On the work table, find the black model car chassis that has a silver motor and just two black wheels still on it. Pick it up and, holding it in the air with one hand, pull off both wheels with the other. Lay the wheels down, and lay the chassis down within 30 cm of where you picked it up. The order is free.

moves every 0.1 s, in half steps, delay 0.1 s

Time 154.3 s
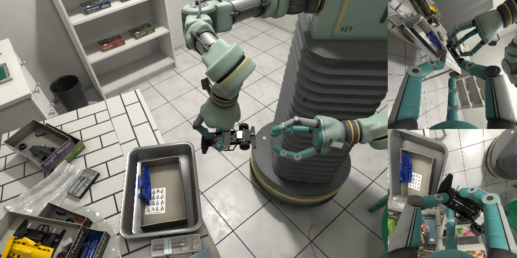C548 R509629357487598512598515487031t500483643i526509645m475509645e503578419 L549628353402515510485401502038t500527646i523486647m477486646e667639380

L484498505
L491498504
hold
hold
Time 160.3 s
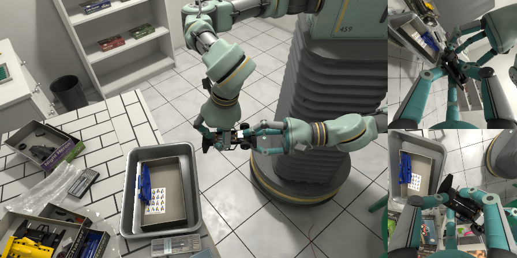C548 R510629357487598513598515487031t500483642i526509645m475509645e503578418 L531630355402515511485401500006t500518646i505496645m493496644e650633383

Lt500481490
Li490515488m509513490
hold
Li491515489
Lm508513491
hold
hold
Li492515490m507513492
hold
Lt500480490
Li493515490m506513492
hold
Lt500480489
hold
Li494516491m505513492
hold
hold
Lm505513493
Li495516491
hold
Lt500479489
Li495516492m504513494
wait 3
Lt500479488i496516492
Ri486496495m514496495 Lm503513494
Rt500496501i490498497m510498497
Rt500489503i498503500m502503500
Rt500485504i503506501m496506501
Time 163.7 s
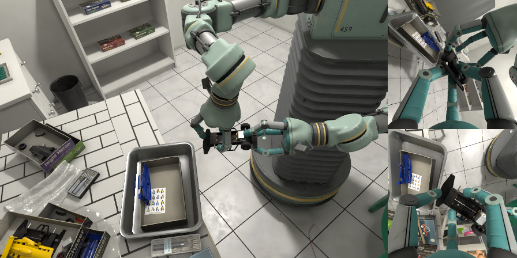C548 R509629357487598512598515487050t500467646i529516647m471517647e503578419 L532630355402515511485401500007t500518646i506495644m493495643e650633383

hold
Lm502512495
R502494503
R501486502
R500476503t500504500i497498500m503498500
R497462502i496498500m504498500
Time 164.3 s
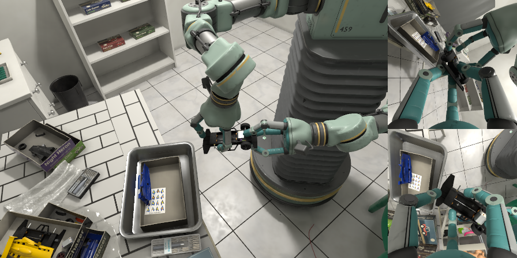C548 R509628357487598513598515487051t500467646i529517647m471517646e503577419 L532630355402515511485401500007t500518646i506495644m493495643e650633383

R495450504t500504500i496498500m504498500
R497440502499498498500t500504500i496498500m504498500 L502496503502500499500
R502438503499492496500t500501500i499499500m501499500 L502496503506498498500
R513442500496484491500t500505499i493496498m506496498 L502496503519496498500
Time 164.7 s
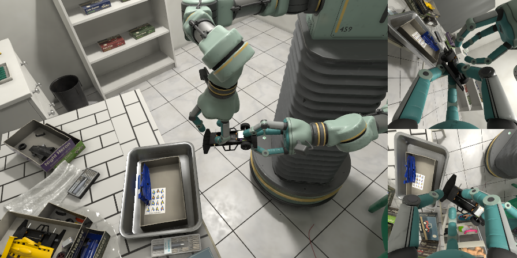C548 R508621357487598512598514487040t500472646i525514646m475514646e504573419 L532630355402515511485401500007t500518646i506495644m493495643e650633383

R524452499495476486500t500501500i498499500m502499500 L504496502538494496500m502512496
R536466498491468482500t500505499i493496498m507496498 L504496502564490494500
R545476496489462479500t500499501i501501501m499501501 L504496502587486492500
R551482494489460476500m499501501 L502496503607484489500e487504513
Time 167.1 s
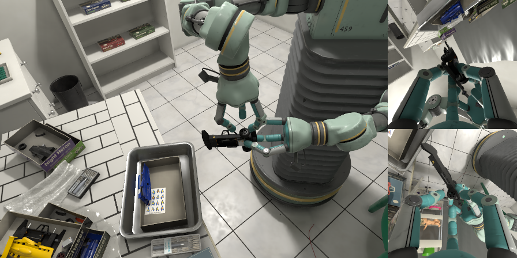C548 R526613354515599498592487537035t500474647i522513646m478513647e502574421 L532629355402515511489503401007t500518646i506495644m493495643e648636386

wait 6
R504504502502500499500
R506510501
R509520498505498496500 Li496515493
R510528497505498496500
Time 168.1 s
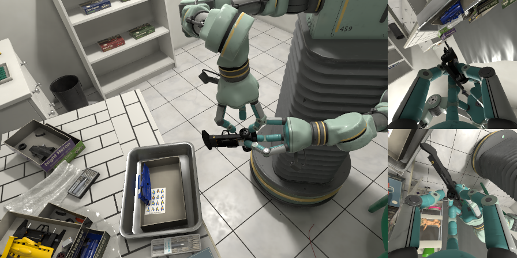C548 R526614353516599499592486537035t500474647i522513646m478513647e503574421 L532629355402515511489503401007t500518646i506495644m493495643e648636386

R510532497506498495500
R510532500505498496500
R508524501
R507514502
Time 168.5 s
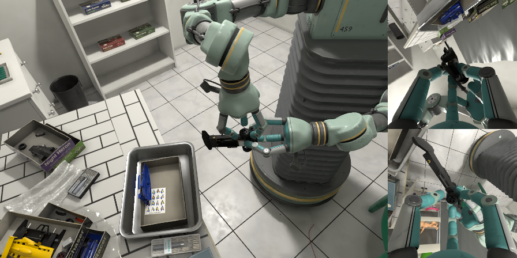C548 R527620353518598503591482537035t500474647i522513646m478513647e503577419 L532629355402515511489503401007t500518646i506495644m493495643e648636386

R504506502
hold
hold
Rt500505500i497498500m503498500
Ri496497500m504497500
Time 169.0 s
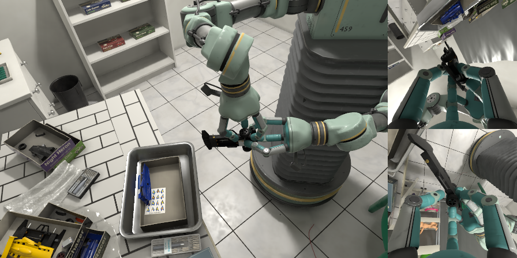C548 R528621353518598503591482538035t500474647i522513646m478513647e503578419 L532629355402515511489503401007t500518646i506495644m493495643e648636386

Rt500506500
Rt500506500i496497500m504497500
Rt500506500i496498500m504498500
Rt500506500i496498500m504498500
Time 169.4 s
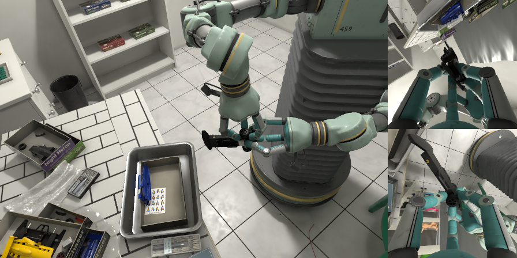C548 R528621353518598503591482537025t500480647i518510647m482510647e503578419 L532629355402515511489503401007t500518646i506495644m493495643e648636386

Rt500502500i499500500m501500500
Rt500504497i495497497m505497497
Rt500507496i491494495m509494495
Rt500510495i488493494m512493494
Ri489494495
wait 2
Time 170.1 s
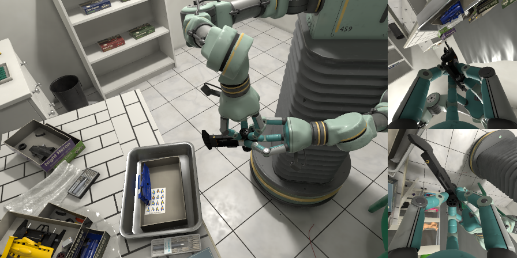C548 R528621353518598503591482537020t500483647i516509646m484509646e503578419 L532629355402515511489503401007t500518646i506495644m493495643e648636386

Rt500511495i488493493m513493493
R505496504t500515493i483490490m517490490
Rt500515492i482489489m518489489
hold
Ri482490490
Lt500483492i486513488m513512489
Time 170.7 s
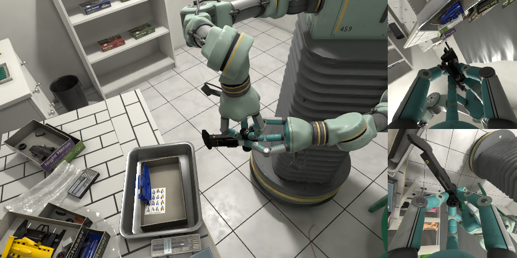C548 R528621353518598503591482537019t500484646i516509646m484509646e503578419 L532629355402515511489503401007t500518646i506495644m493495643e648636386

hold
hold
Lt500480490i484515485m515514486
Lt500472483i476520473m523518475
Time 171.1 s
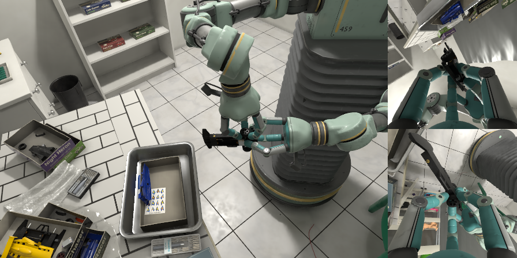C548 R528621353518598503591482537019t500484646i516509646m484509646e503578419 L532629355402515511489503401006t500518646i505495644m493495643e648636386

Lt500471483i475520472m524519474
Lt500471482i476520472m523519474
Li477520473m522519475
hold
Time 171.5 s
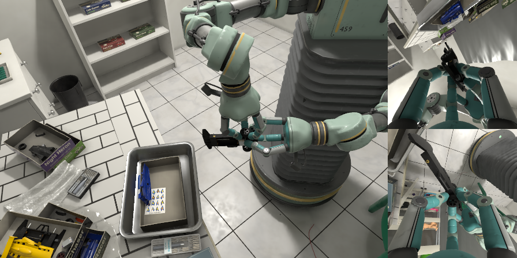C548 R528621353518598503591482537019t500484646i516509646m484509646e503578419 L532629355402515511489503401005t500517645i505495643m494495642e648636386

hold
R502492503
R501488502
R500480503
R498474501
R497468502
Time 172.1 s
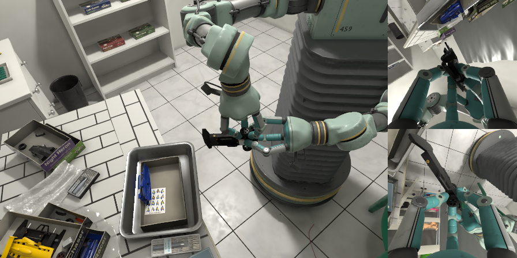C548 R528620353518598503591482537019t500484646i516509646m484509646e503578419 L532629355402515511489502401005t500517645i504495642m494495642e648636386

R497466502
R498466501
R498472501 L506504501
Rt500513494i482489489m520491489
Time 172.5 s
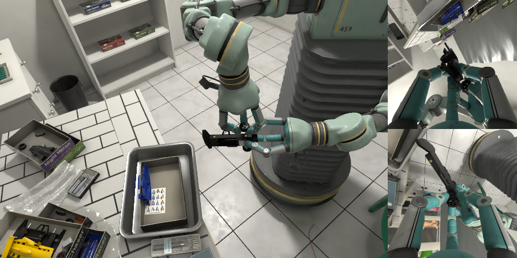C548 R527616353518598503591482537018t500484646i516509646m484508646e504575419 L532630355402515511489503401005t500517645i504495642m494495642e648636386

hold
hold
hold
R493494510
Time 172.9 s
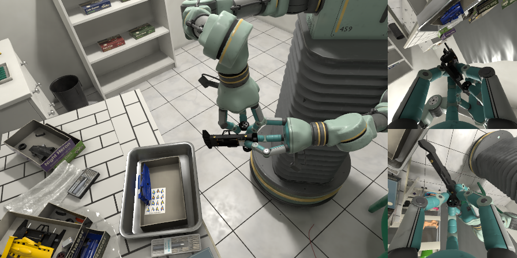C548 R527615353518598503591482537018t500484646i516508646m484508646e504574418 L532630355402515511489503401005t500517645i504495642m494495642e648636386

R481490517t500512495i483492491m517492491
R460492533500496500500t500511495i484492492m516493492
R440498546500494503500t500510495i485493492m515494492
R421510561498488504500m515494493
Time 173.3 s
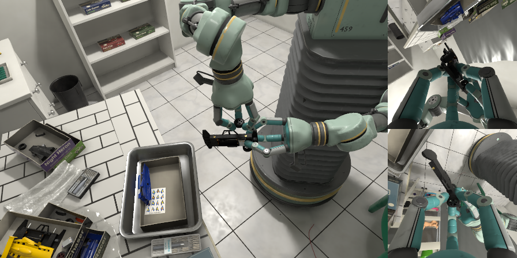C548 R523614356518598503591482538019t500484646i516509646m484509646e503574421 L532630355402515511489503401005t500517645i504495642m494495642e648636386

R406520572496484505500t500509496i486493493m514494493
R398534578498480507500
R395544580498478507500m514494493
R395550580498476507500
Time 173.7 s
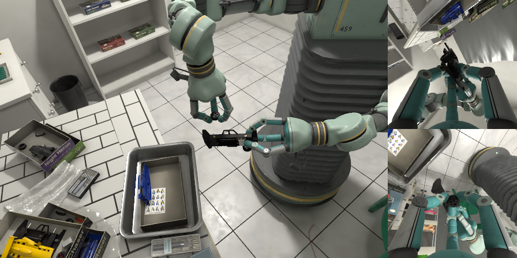C548 R507618367515599503587485546019t500484646i516509646m484509646e496575432 L532630355402515511489503401005t500517645i504495642m494495642e648636386

R395552580496474508500i487494493
R395554580496474508500t500508496
R395552580497474510500m513495493
R394552581497476510500m513495494
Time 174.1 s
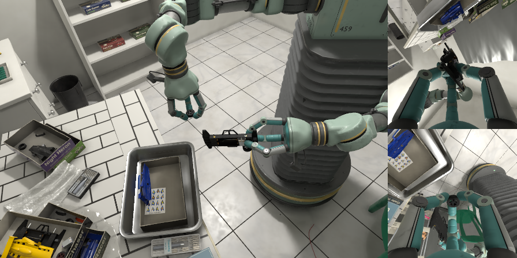C548 R490627379511599503580489559019t500484646i516509646m484509646e492578446 L532630355402515511489503401005t500517645i504495642m494495642e648636386

R392552580496476508500
R392554580496476508500
R395552580496476508500
R395552580497476510500
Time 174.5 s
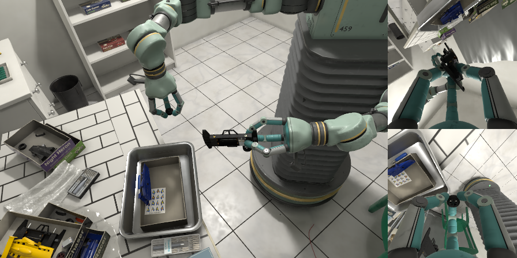C548 R472636392506600502572494569019t500484646i516509646m484509646e489582457 L532630355402515511489503401005t500517645i504495642m494495642e648636386

R395554580497476510500
R398558578496478508500
R401564575498482507500
R409574569496486505500
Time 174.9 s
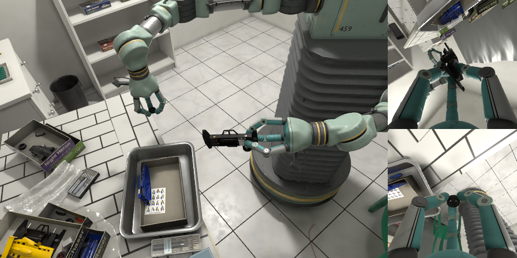C548 R455646404502600501563498578019t500484646i516509646m484509646e489584465 L532630355402515511489503401005t500517645i504495642m494495642e648636386

R419584562
R433592551
R449596539500498503500
R469592526
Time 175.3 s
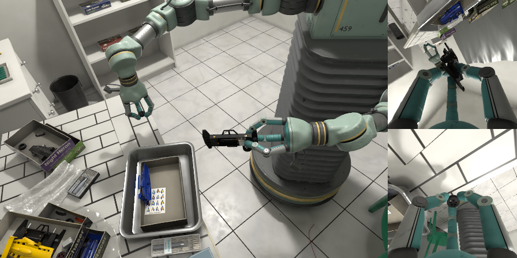C548 R442660414501600500559499581019t500484646i516509646m484509646e489587466 L532630355402515511489503401005t500517645i504495642m494495642e648636386

R485582517
R494562509
R499544506
R502526503
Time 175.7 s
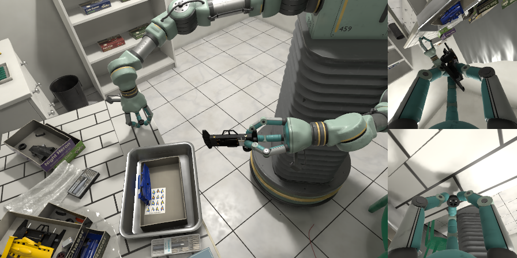C548 R438674416500600501558499581019t500484646i516509646m484509646e489592461 L532630355402515511489503401005t500517645i504495642m494495642e648636386

R504514502
Rt500507497i486495493m514495493
hold
hold
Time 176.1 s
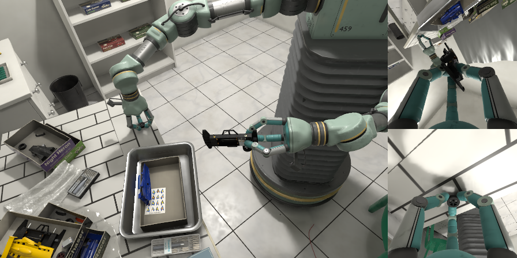C548 R438677416500600500558500581019t500484646i516510646m484509646e489593460 L532630355402515511489503401005t500517645i504495642m494495642e648636386

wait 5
R506494501t500506498i488495495m512496495 L502496503488502501500
Rt500503499i495498498m505498498 L502496503475504504500t500474485i481518478m519517480
Rt500499500i501500500m499500500 L502496503452508506500t500477487i483517482m516516483
Rt500498500i502501500m498501500 L504496502430510508500t500479489i485516484m515514485e496494498
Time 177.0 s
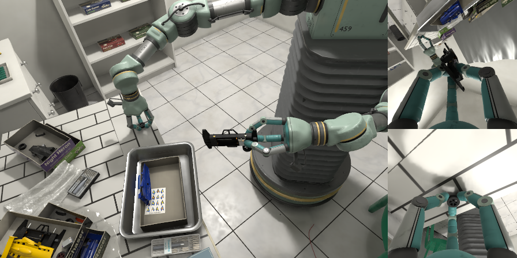C548 R439677416500600500558500581020t500484646i516510646m484509646e489593460 L532630355402515511488498401005t500517645i504495642m494495642e648635386

Rt500497500i502501500m498501500 L504496502407514510500t500480490i487515486m513514487
R504494502t500496500i503502500m497502500 L502496503390516511500t500481490i488515487m512513488
R504486502t500493500i505503500m495503500 L502496503381518513500t500481491i488514488m511513489
R504474502t500494500i503502500m497502500 L502496503377518514500t500482491i489514488
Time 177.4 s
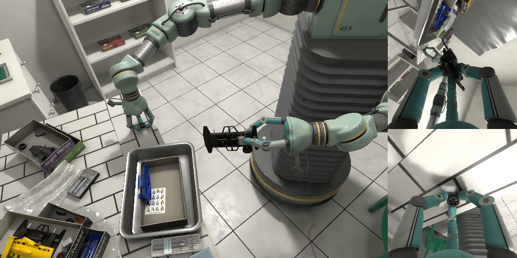C548 R439677416500600500558500581026t500481646i519511647m481511646e489593460 L532630355402515511483454413006t500518646i505495642m494495641e649635385

R504452502i502501500 L504496502374520513500i489514489m510512490
R509430498t500498500m499501500 L504496502374520513500t500482491i489513489
R518408491 L504496502374520513500m510512491
R531394481 L504496502374520513500t500482492i490513490
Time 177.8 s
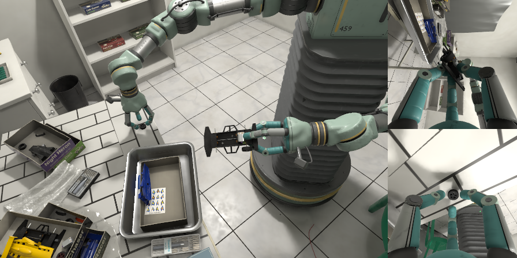C548 R439671416500600500558500581034t500475646i522513647m478513646e489591462 L532630355402515511482409464006t500518646i505495642m494495641e650633383

R550392470 L502496503374520513500e496494498
R566396457499498498500 L502496503375520515500
R581406448499494498500 L502496503375520515500
R592414442498488497500 L502496503375520515500
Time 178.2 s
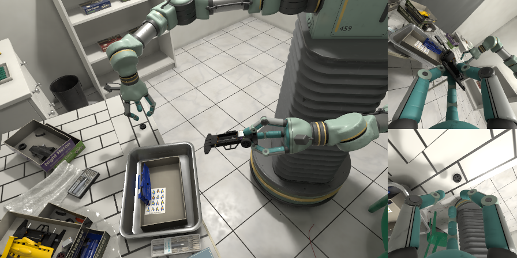C548 R445655412500600500558500581035t500474646i522513647m477513646e489586467 L532630355402516511489406533006t500518646i505495642m494495642e651632382

R599422439499482496500 L504496502373518514500t500482491
R604426435499478496500 L504496502375518515500
R607430436498476494500e502480463 L504496502384518513500e499494498
R607430436498476494500 L503496500397516511500
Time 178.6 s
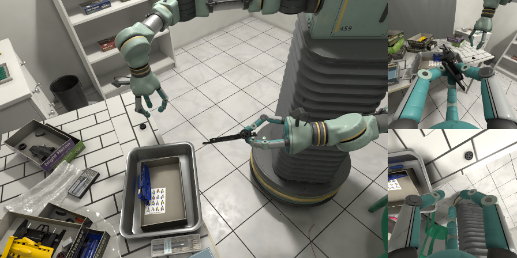C548 R460642401502600499551500586035t500474646i522513647m477513646e489584466 L532630355402515511502449586006t500518646i505495642m493495642e652632381

R607432436498474494500 L502496503420512508500
R607432436498474494500 L502496503444508505500m510511491
R607432436498474494500 L502496503468504504500
R607432436498474494500 L502496503484502502500
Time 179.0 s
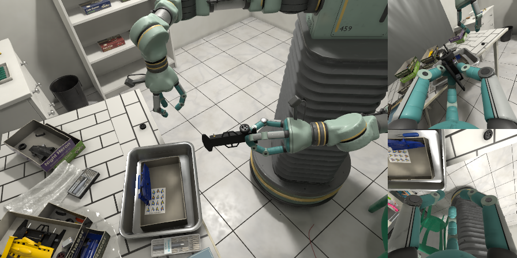C548 R477631390505600498539500592035t500474646i522513647m477513646e489581460 L532630355402515511510496599006t500518646i505495642m493495642e652631381

R607432436498474494500
R607432436498474494500
R607432436497474492500
R607436436498476494500
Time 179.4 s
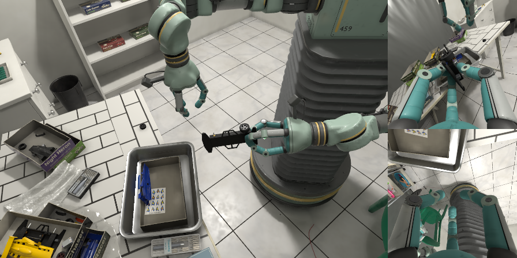C548 R494621380508600498525500597035t500474646i522513647m477513646e491576450 L532630355402515511511503599006t500518646i505495642m493495642e652631381

R605444437498478494500
R604454438499482496500
R598468440499486496500 L504496502
R592482442
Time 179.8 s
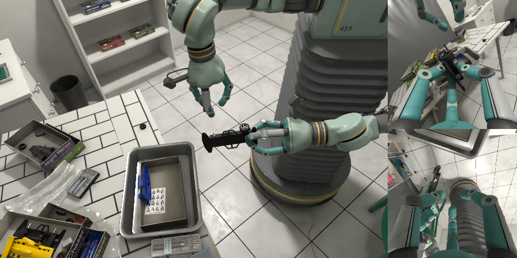C548 R510612369511599499512500599035t500474646i522513647m477513646e495572437 L532630355402515511511503599006t500518646i505495642m493495642e652631381

R580496449499496498500
R568504458
R550508470
R534508482
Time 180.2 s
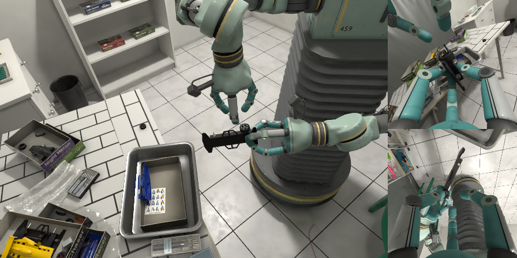C548 R524611360512599499509500600035t500474646i522513647m477513646e500570427 L532630355402515511511502599006t500518646i505495642m493495642e652631381

R520506490
R510504497
R506502501
hold
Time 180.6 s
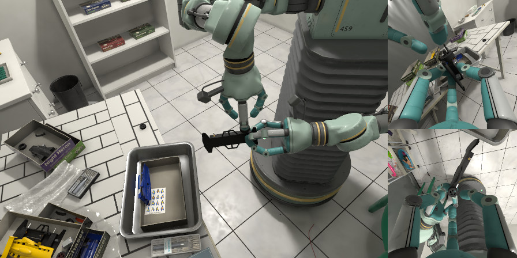C548 R528612357513599499508500600035t500474646i522513647m477513646e501571423 L532630355402515511511502599006t500518646i505495642m493495642e652631381

hold
hold
hold
hold
hold
hold
R501498502
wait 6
R502502503499498498500
R502510503498496497500
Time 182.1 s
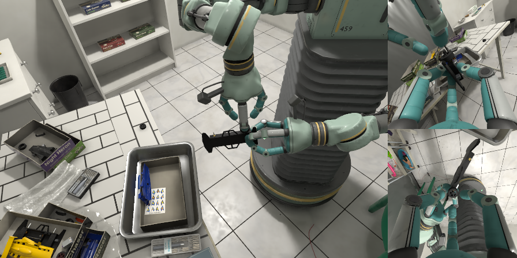C548 R527613357513599499509500600035t500474646i522513647m477513646e501571423 L532630355402515511511502599006t500518646i505495642m493495642e652631381

R504522505498494494500
R504530505498492494500
R502534506498492494500
R502534503498492494500
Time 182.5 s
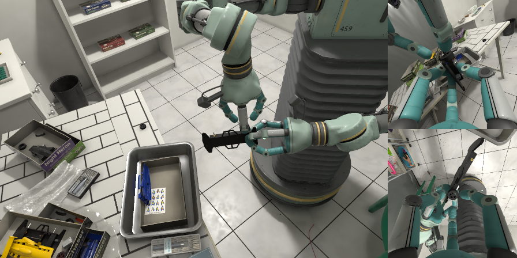C548 R528616357515599498506501600035t500474646i522513647m477513646e500574424 L532630355402515511511502599006t500518646i505495642m493495642e652631381

R502526503
R504516502
hold
hold
